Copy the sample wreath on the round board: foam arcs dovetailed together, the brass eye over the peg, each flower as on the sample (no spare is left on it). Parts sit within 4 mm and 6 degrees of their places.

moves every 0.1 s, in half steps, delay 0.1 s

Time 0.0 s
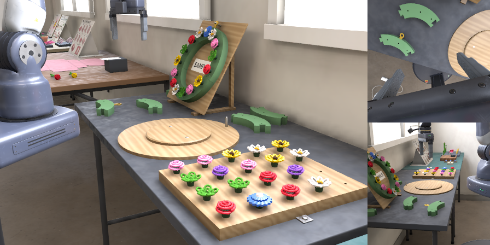C516 R454528600500600499587500451110e406439538

hold
B501501496
R500500498 B504504487
R500500500 B509508474
B513511461
B516514449
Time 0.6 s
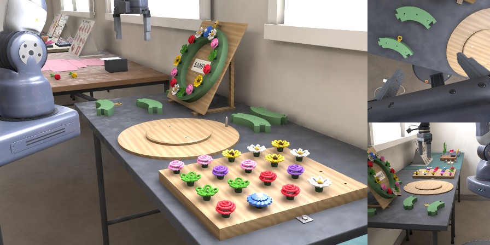C516 R459528599500600499585500447110e406439540

B520516439
B522518433
B524520428
B525521424
B525520424
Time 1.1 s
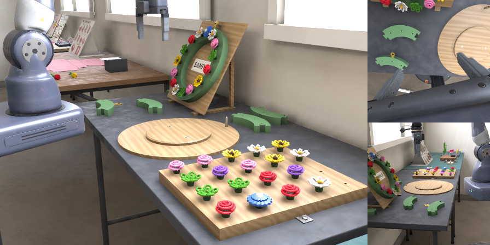C516 R479528592500600499567500426110e413440550

B524519428
B523518432
B520517439
B517514448
B513511459
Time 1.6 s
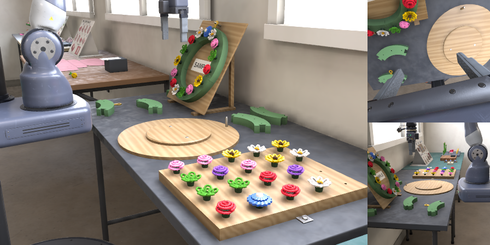C516 R494529583500600499549500413110e419440555

B509508472
B504504486
hold
hold
hold
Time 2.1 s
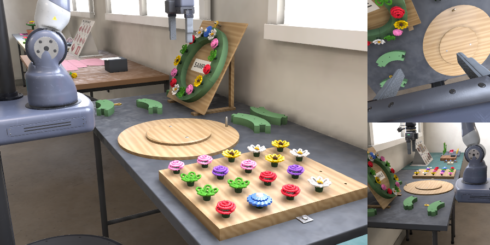C516 R498528579500600500543500410110e422440557

hold
R491512510500490500460
R484528525498476500460
R473548545498458500460
R465564559500442500464
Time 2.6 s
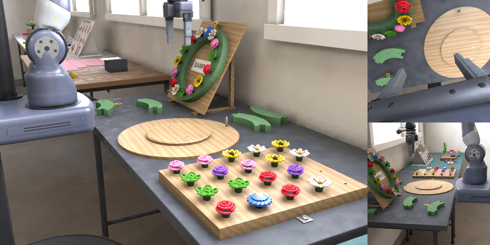C516 R494534584499600498558499418091e423440559

R457576570502432500500
R454582575502428502500
R452584577500428502500
R452584577500426500500
R454584577502426500500
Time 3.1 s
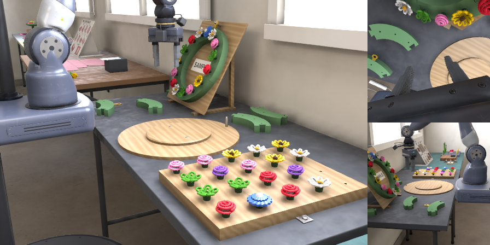C516 R484554602499600498594500465064e428442567

R454582575502428500500
R458580572502430500500
R461574568502436502500
R467564556502446502500
R475552541502458500500
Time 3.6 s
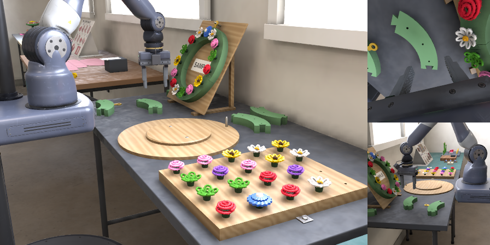C516 R472576622499600498596501528064e435450584

R484540525502474500500
R492528514502488500500
R497514505
hold
hold
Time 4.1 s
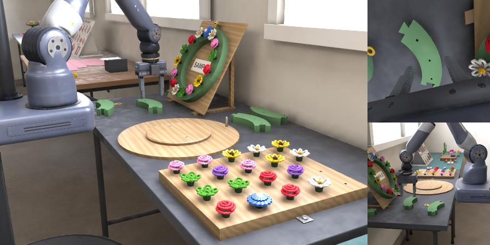C516 R469584627500600499590500544064e437456592

R500500498500500500500
R500502498500500500497
R502512498500498500500
R504522497500498500497
R504530497
R502532498
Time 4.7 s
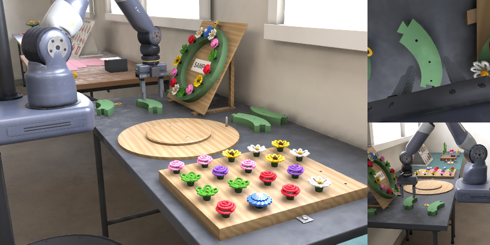C516 R469587627500600499589501545058e439457594

R500526498
R500520498500500500497
R500510498500500500496
hold
R500498498500500500497
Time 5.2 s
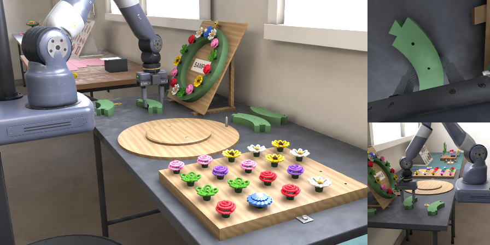C516 R470594627500600499589501545054e442461597

hold
R500498498500500500497
hold
hold
hold
hold
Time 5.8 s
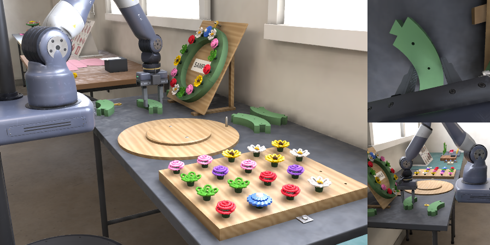C516 R470593627500600499589501545049e442461597

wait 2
R500498498502500500497
R499498496502500500496
R499498496500500500509
R500500498500500500497
hold
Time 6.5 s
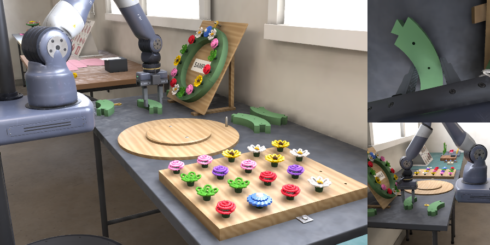C516 R470593626500600499589501545047e442461597

hold
R500500498500500500496
R500500498500500500509
R500500498500500500497
R500498498500500500496
R500498498500500500509
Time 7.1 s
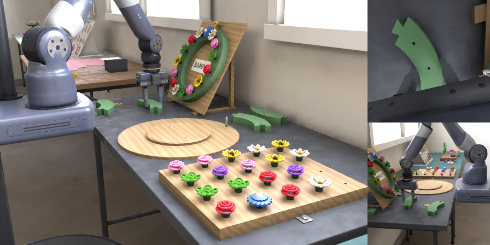C516 R470593626500600499589501545044e442461597

R498486500500500500497
R498464500
R501444492500504500500
R503434479500512500496
R504444455500528500509
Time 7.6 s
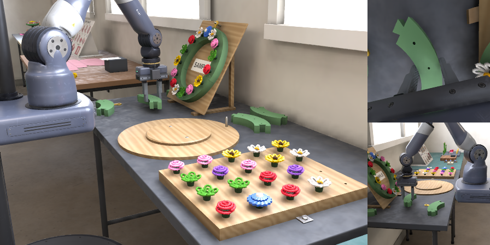C516 R470585626500600499590501543042e438455591

R505470422500548500497
R506490395500564500490
R508498383500574500497
R509500377500580500500
R506500404498562500500
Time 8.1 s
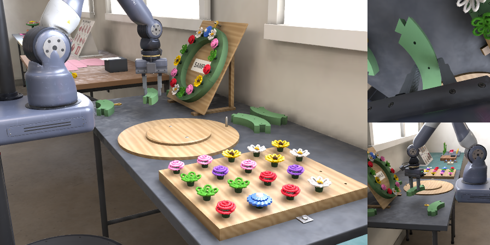C516 R472579605499600500600501498039e437449578

R502498453498528500500
hold
hold
R501500484500510500500
R502500463500522498500
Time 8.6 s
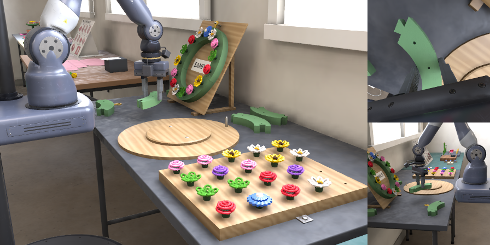C516 R472579592499600499596501471040e437447572

R504498438500538498500
R506498418500554500500
R507500401500564500500
R507500389500572500500
R506498383500574500500
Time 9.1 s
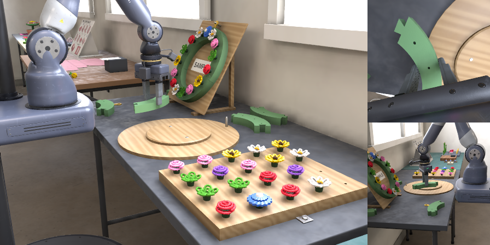C516 R474579575500600500577500436040e438446563

R508498383498574500500
R508500383498576500500
R509502385498574500500
R509500385498574500500
R509500387498574500500
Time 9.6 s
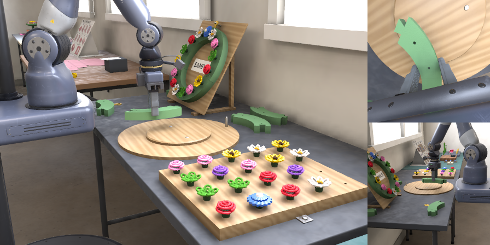C516 R476579544499600501517501402040e439445547

R506500395498568500500
R506504408498558500500
R506514426498546500500
R505524446498534500500
R503528469498522500500
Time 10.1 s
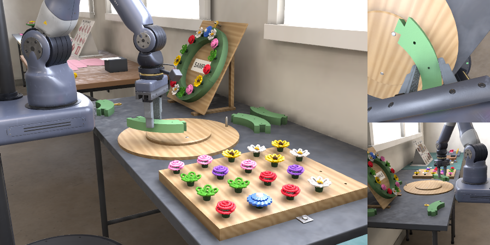C516 R478581518499600501461500408040e441448534

R502526486
R501514496
R500504500500500500500
hold
hold
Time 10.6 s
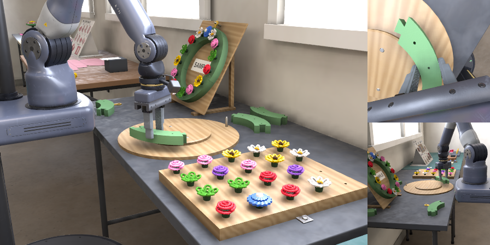C516 R479586514499600500452500413040e446452530

hold
hold
R498500502
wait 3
R502510500
R502522500
R502524500
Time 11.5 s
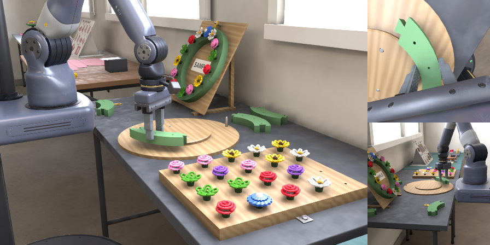C516 R479588514499600500452500412040e448453529

R500520500500500498518
hold
hold
hold
R500500500
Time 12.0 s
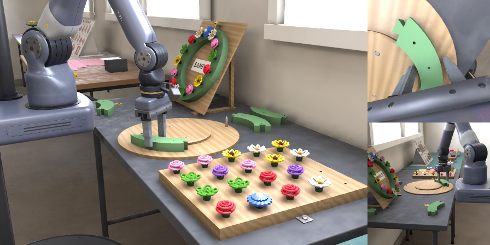C516 R479591514500600500452500412058e450455528

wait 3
R500478500500500500506
R502458502
R514452512500504500500
R535460525500508502500
R562478540500514502500
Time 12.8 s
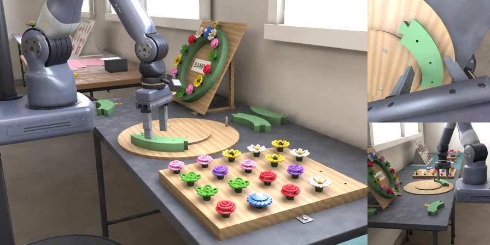C516 R481584515500600500451500413064e445451531

R584494555500520500500
R594500563500522500500
R599500566500522500500
R599500566500522500500
R599500566500522498500
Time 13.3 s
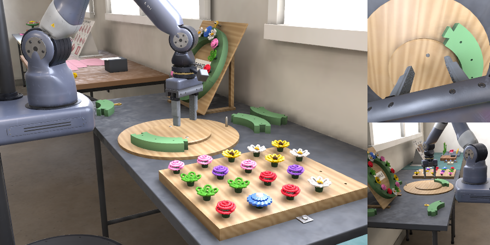C516 R503581529499600499436499423064e454455540

R601500566502522498500
R599500566502522498500
R598500564502522498500
R599500566500522500500
R596500565500522500500
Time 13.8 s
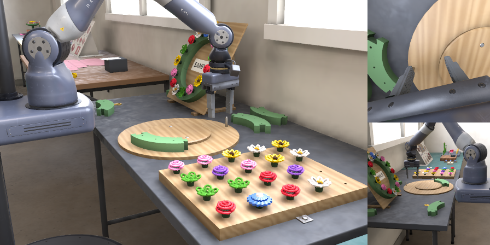C516 R529581547499600499422499438064e467466549

R592500561500520498500
R580502553502518498500
R566504543502516498500
R544510529502510498500
R523516514500504498500
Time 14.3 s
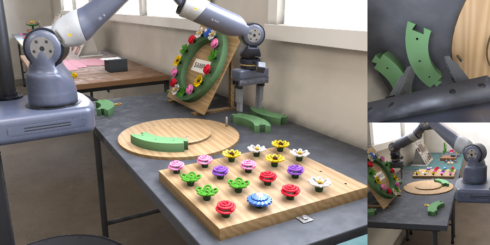C516 R553582563499600499412499453064e479483557

R509510505500502500500
hold
hold
hold
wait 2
R498498498
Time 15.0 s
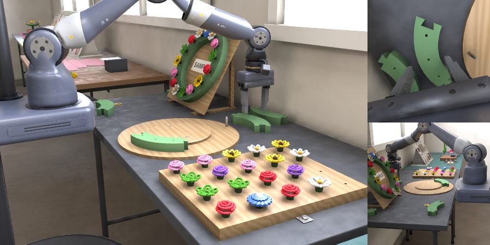C516 R556584565499600499411499455064e481487559

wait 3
R500510498500500498497
R499524496500500498496
R499532496500500500500
R498532498500500500497
R498526500
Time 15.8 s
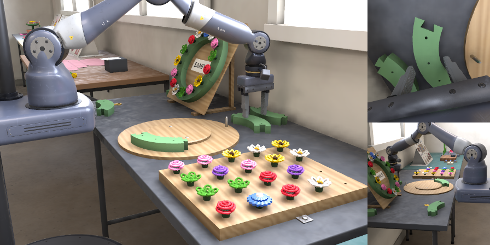C516 R556589564499600499411499455060e483489558

R498518500500500500497
R500510500
R498504498500500500497
R498498498
R498496498500500500497
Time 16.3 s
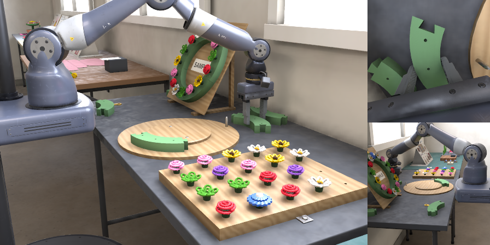C516 R556593564499600499411499455051e484492558

hold
hold
hold
R498476500
R498452500500498500500
R491436497502492500500
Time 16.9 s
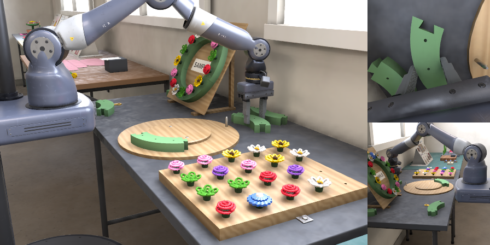C516 R556591564499600499411499455049e483491558

R478436492500482500497
R455456483500460500496
R431482475500440500509
R413496468500426500497
R407496467500418500500
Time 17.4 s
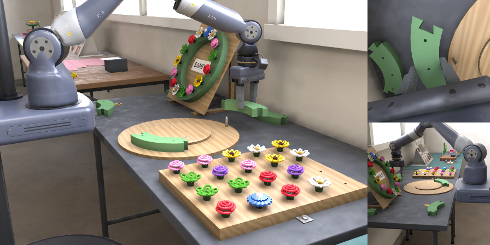C516 R545579560500600499432499427047e473473555

R403498466500412502500
R403498464500412502496
R403498464500412500509
R403498466500412500497
R405498466500414502509
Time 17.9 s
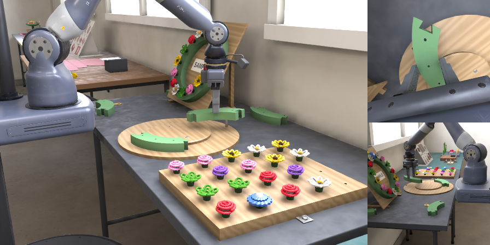C516 R521579551500600500499500400044e462461551

R403498464498412502500
R403498464498412500500
R405500468500414500500
R409500469500418500500
R420498471500426500500
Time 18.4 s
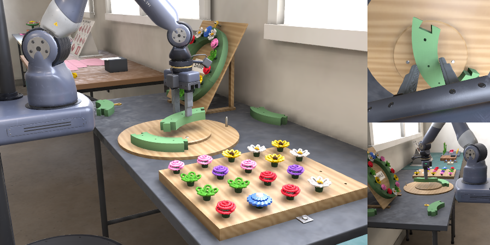C516 R493579541500600500577500436044e446449546

R433498475500438502500
R446500479498452502500
R461500486498466500500
R474498492500476500500
hold
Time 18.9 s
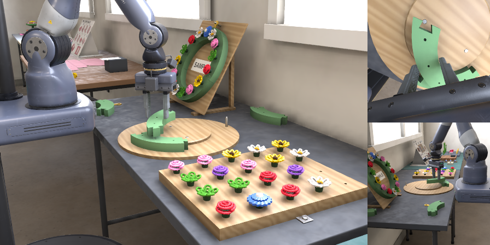C516 R479579536500600500597500475044e440446543

R498500498
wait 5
R500500500
hold
hold
R488500510498500500500
R475500522496498501500
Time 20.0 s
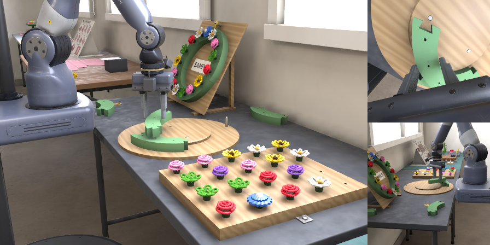C516 R478579535499600500598501480044e440446543

R467500530494498501500
R465500530494500501500
R463500531496500501500
R465500530496500501500
R472506525496500501500
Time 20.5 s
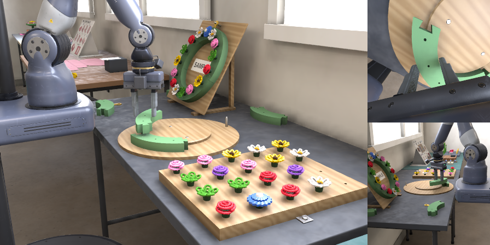C516 R468580544499600495598500481044e435444549

R479510520
R490508510
hold
hold
hold
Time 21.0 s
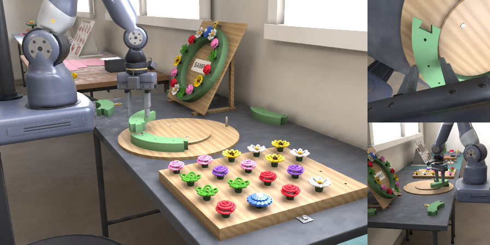C516 R465581547499600493598500481044e436444551

R500504500498500500500
R498508500
R498510500
R500508500
hold
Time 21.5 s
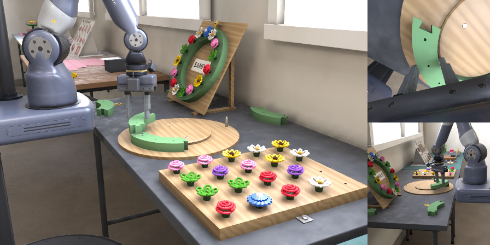C516 R464583547498600492598500481044e438445551

hold
R500500498
hold
hold
hold
R498510498504500499500
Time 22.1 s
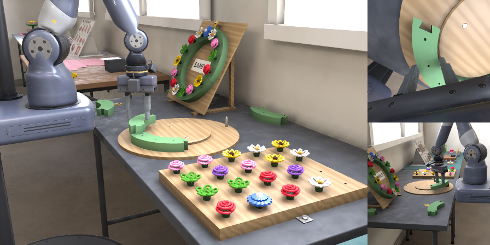C516 R465583547498600492598500481044e439445551

R498520498506500497500
R499524496506502497497
R499522496504502497515
hold
R498504500
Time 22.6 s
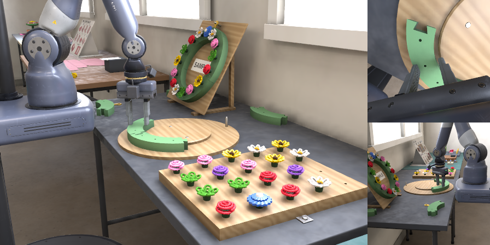C516 R464588546500600496598499480048e444448549

hold
hold
hold
R498494500502498500506
R494492501504496499500
R490496502504494501500
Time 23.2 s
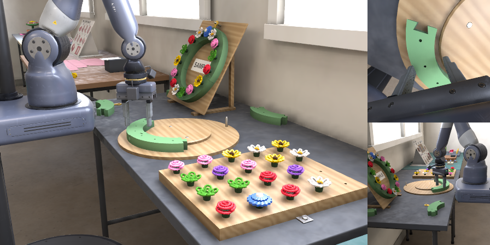C516 R464588547500600497598499481064e443447549

R490506502504494501500
R492516501
R496522501500498500500
R500516500
hold
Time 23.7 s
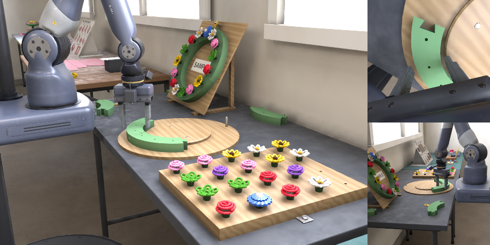C516 R462591547500600500599500485064e447449548

hold
R500498500500500500481
hold
hold
R498500498
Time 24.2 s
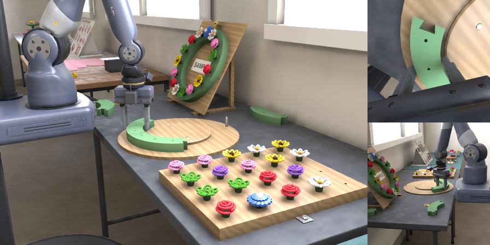C516 R462591547499600499599500485050e448450548

hold
hold
R500500500
hold
hold
R504500499500502500500
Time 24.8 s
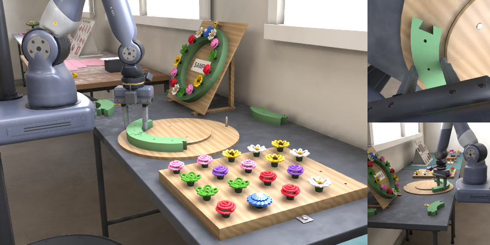C516 R462591547499600499599500485046e447450548

R508500499500506500500
R510500498500506500500
R508500497500504500512
hold
hold
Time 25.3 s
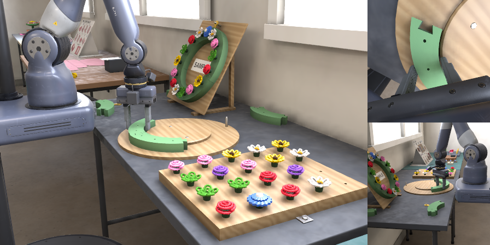C516 R464591546499600499598500481058e448450548

hold
hold
hold
R500476500500502500515
R501452506
R501450528502506500500
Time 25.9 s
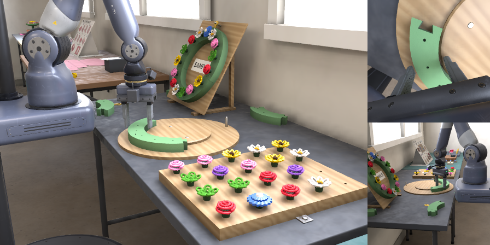C516 R464588547499600499598500480066e446449548

R503464554500512500500
R509480588500518500500
R513494613500524500500
R511500626502528500500
R512500628502528500500
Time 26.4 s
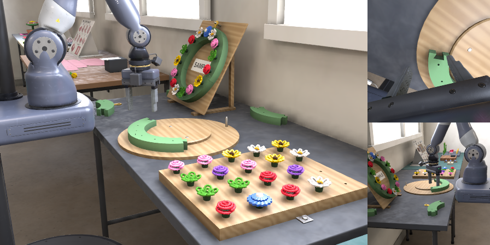C516 R466581568500600499594500465073e436444559

R512500628502528500500
R512502632502528502500
R510502630502528502500
R510502630502528500500
R508500629502524500500
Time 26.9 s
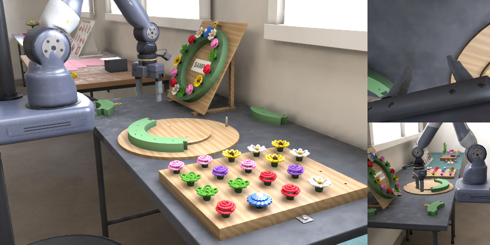C516 R469581606500600498580499440073e437450581

R504500627502522500500
R500500628502518500500
R498502628502516500500
R495502627502514502500
R494500629502512502500
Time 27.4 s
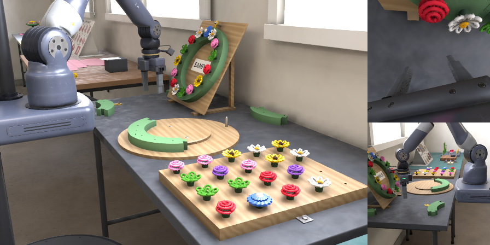C516 R469581637500600498570499428073e436456595

R496500629502510500500
R501500626502510500500
R517500625502512500500
R540500617502514500500
R569500598502516500500
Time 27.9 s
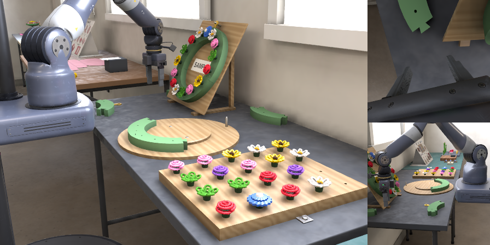C516 R471581672500600499561499421073e436471612

R592500576502518500500
R595500555502518500500
R584504538502514500500
R559512522502510500500
R535516512
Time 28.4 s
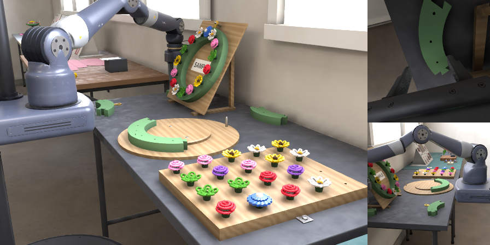C516 R492582689500600499549499413073e447496623

R515510504502502498500
hold
R500498498
R500498498500500500500
hold
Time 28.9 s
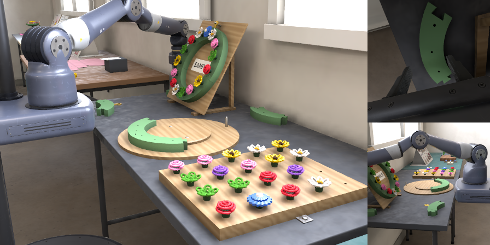C516 R495585691500600499547499412073e449503624

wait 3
R498496498
hold
hold
R499496496
hold
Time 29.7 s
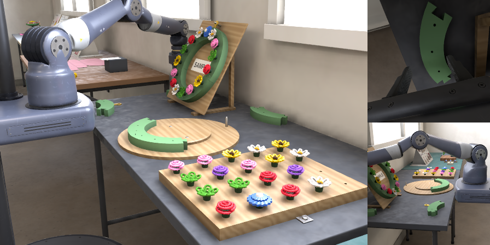C516 R495584691500600499547499412073e449503624

hold
R506506501500508500500
R514514502500516500500
R514526502500514500500
R506534499502508500500
